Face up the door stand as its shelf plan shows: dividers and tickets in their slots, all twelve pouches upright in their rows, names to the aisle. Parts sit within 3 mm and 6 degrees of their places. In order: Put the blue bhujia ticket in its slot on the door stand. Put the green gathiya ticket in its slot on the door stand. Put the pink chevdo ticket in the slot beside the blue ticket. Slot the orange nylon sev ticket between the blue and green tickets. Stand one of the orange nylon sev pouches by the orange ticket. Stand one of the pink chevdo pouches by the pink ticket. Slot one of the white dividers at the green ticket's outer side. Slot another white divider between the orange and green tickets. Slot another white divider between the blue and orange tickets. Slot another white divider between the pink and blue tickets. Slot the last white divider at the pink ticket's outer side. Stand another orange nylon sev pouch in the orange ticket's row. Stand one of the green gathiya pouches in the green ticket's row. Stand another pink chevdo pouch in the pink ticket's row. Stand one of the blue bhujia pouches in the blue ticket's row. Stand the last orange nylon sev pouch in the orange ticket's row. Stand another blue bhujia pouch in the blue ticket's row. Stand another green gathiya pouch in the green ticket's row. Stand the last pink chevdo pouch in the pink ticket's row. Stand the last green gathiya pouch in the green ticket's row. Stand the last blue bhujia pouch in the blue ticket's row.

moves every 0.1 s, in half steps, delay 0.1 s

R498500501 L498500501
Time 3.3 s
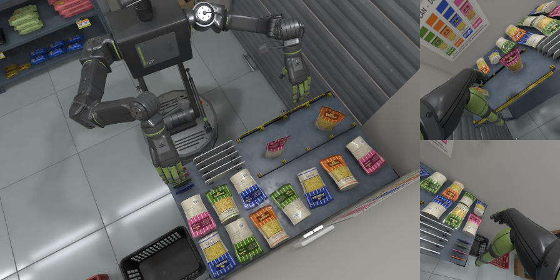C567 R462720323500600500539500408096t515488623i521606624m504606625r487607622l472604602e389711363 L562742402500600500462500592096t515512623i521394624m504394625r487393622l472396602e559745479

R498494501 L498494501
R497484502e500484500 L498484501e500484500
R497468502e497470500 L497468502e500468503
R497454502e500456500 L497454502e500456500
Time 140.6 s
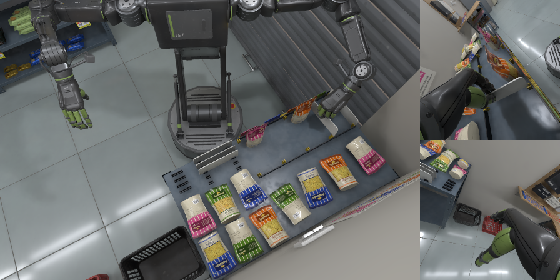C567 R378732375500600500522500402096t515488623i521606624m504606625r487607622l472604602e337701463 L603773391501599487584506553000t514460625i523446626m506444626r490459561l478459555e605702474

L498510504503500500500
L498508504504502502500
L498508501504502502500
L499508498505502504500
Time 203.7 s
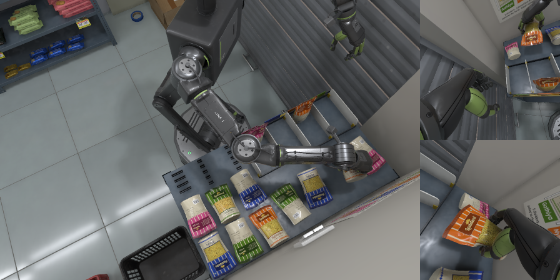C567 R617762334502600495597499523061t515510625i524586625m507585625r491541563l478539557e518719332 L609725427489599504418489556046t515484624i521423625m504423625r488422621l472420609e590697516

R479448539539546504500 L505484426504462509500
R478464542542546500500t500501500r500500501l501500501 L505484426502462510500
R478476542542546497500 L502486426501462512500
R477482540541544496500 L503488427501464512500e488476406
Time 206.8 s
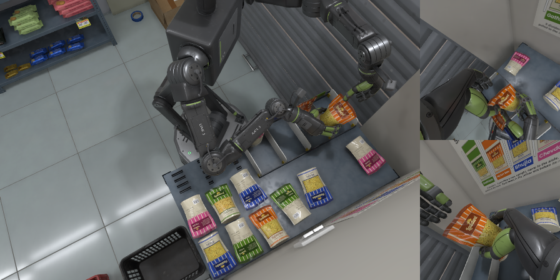C567 R601749373582541540544501410062t515509625i524586625m506585625r490540565l479539558e491752334 L610722378465593486410463478054t515487624i521419626m504418625r488418621l472415610e578684451

L488534494i500498500
L479546495500498500500
L472554495
L474546494
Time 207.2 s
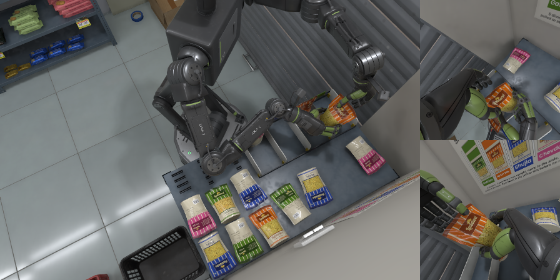C567 R601749373582541540544501410062t515509625i524586625m506585625r490540565l479539558e491752334 L608731376464593487411462475061t515491624i521415626m504415625r488415621l472412609e578688449

L479532495
L489518498
hold
R500498503
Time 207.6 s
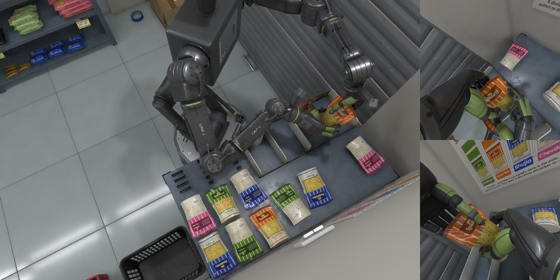C567 R601749373582541540544501410062t515509625i524586625m506585625r490540565l479539558e491752334 L604738375464593487411462475062t515491624i521415626m504415625r488415621l472412609e580692449

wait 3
L498500504
hold
hold
L500498503
hold
hold
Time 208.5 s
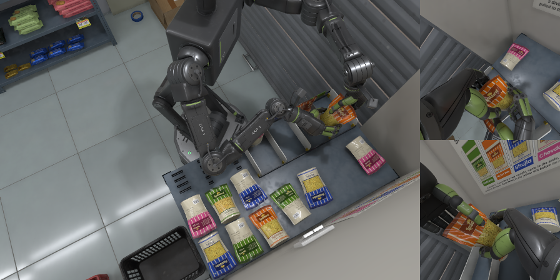C567 R601749373582541540544501410062t515509625i524586625m506585625r490540565l479539558e491752334 L604738375464593487411462475062t515491624i521415626m504415625r488415621l472412609e580692450

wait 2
Lt502484500i500511500m500510500
Lt501481502i502506502m498506503
Lt501482501i502506502m499507503
Lt502482499i501506501m499508501
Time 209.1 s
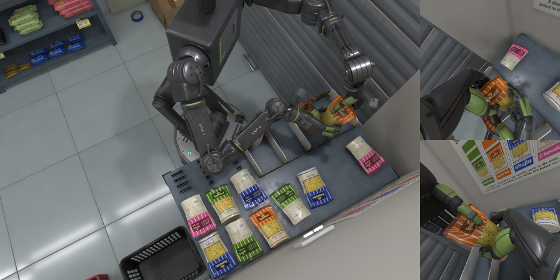C567 R601749373582541540544501410062t515509625i524586625m506585625r490540565l479539558e491752334 L604737375464593487411462475043t516479625i522422626m504421626r488415621l472412609e580692450

Lt502485498i500509500m500510499
Li499510500m501511499
Li499509499m501510498
Li499511498m501510498
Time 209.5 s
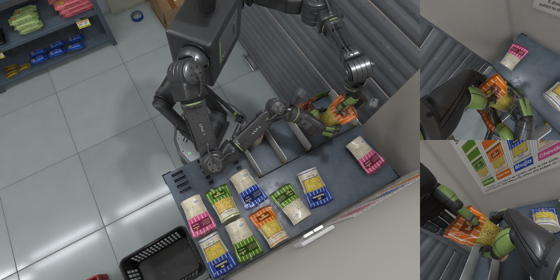C567 R601749373582541540544501410062t515509625i524586625m506585625r490540565l479539558e491752334 L604737375464593487411462475017t518462625i523430628m503432627r488415621l472412609e580692450

Li499511498m500510498
Li499510498m500510497
Li499510498
hold
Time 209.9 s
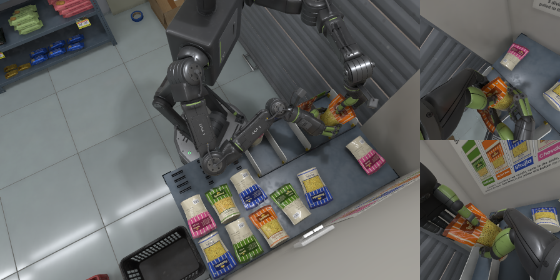C567 R601749373582541540544501410062t515509625i524586625m507585625r490540565l479539558e491752334 L604737375464593487411462475006t518463625i521441626m504443625r488415621l472412609e580692450

hold
hold
hold
Rt500499500i500501500m500502500
Rt500492501i500507501m500508501l500500501
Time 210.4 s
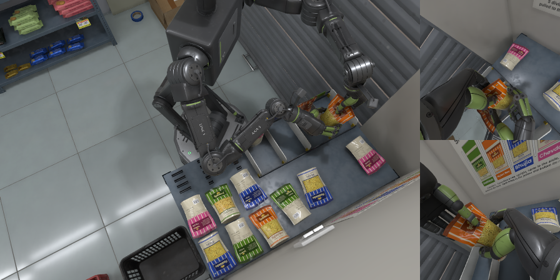C567 R601749373582541540544501410062t515509625i524586625m507585625r490540565l479539558e491752334 L604737375464593487411462475003t518463625i521445625m504446624r488415621l472412609e580692450

Rt500485500i500511501m500515500r500500501
Rt501486499i499511500m500514500
Ri500508499
Rt500496499i500505499
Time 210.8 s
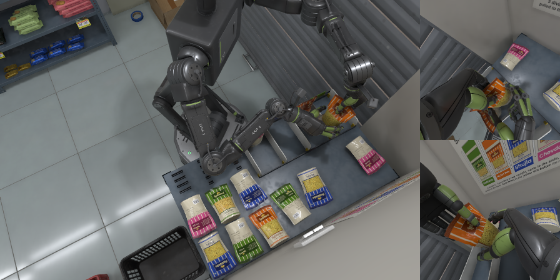C567 R601749373582541540544501410088t515495625i524597626m507599625r490540566l479539559e491752334 L604737375464593487411462475002t518463625i521445625m504446624r488415621l472412609e580692450

hold
hold
R489496498
R472488491
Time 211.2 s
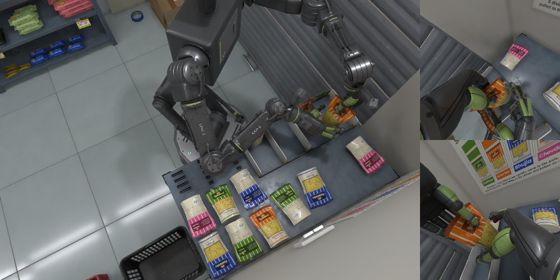C567 R601749373582541540544501410095t515491624i524602625m507602625r490540566l479539559e491752334 L604737375464593487411462475002t518463625i521445625m504447624r488415621l472412609e580692450

R458480485
R450476481
R457482481498496501500e459468470 L497494500502504499500
R473494479496490505500 L498484494500510497500
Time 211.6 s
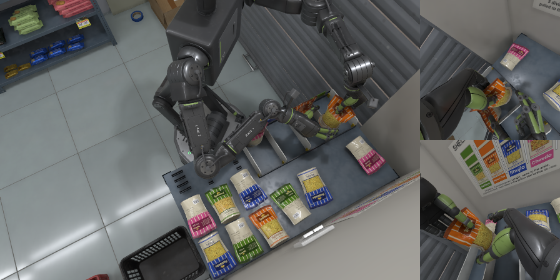C567 R593745370582541540544501410095t515491624i524602625m507602625r490540566l479539559e484749330 L604737375464593487411462475002t518463625i521445625m504447624r488415621l472412609e580692450

R486502473494484512500 L496480491501518494500
R490506461490476517500 L491482491501528492500
R488508452485468520500 L487486495501536492500
R487510446482464523500 L486490500500544490500e511488519
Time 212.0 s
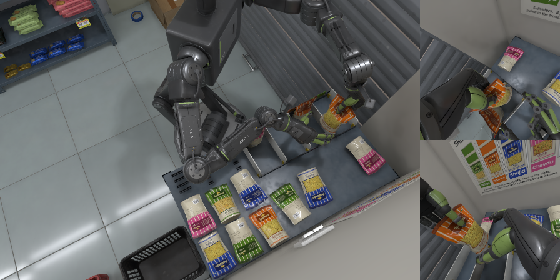C567 R589745364573549547554501416096t515491624i524602625m507602625r490540566l479539559e477739323 L604734373467594493407466487002t518463625i521445625m504447624r488415621l472412609e578690448

R487508446482464523500 L482492503501550487500
R486506451484468519500 L480496507498552487500
R487506453481470515500 L479498508496554488500
R489510456481470515500 L481504511496554488500
